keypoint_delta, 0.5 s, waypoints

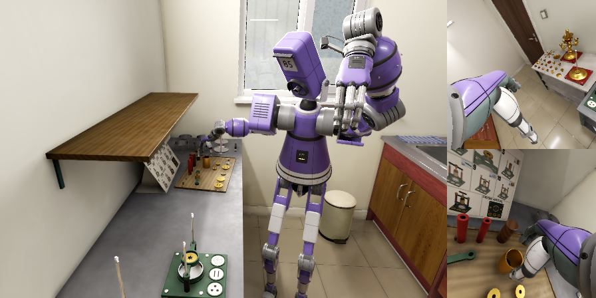R -108 675 1577, -1 100 1, -73 -2 68, 66, tips 15 6 125, 24 87 126, 6 87 125, -10 40 66. L 272 163 595, 0 100 0, 39 0 92, 96, tips 15 12 123, 21 -106 124, 4 -106 125, -13 -107 122. Base. Camera 783, 0 38 93, 100 0 0

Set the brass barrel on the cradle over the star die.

R501542499t500500500i500500500m500500500r500500500 L500500500 B500500500
